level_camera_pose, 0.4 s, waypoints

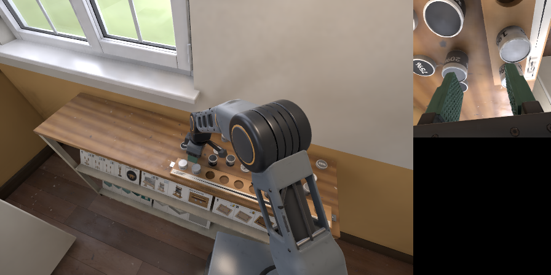R -42 642 453, -16 99 6, -34 0 -94, 54. Base. Camera 718, 0 77 64, 100 0 0
R489661363484599506466500406054 B500500500

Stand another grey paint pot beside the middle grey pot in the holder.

R490663374500600500466500406054
